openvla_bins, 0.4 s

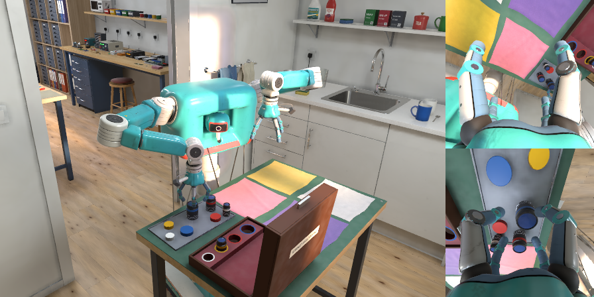R -111 194 1391, -3 91 41, -6 -42 91, 67, tips 0 -40 123, 40 0 123, 0 40 123, -40 0 123. L 178 -60 1442, -3 91 41, 51 36 -78, 126, tips 0 73 123, 73 0 123, 0 -73 123, -73 0 123. Base. Camera 847, 2 -91 -41

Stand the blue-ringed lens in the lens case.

122 152 149 128 128 128 135 128 128 128 128 128 128 128 128 128 128 128 128 128 128 128 128 128 128 255 128 128 128 128 128 128 128 128 128 128 128 128 128 128 128
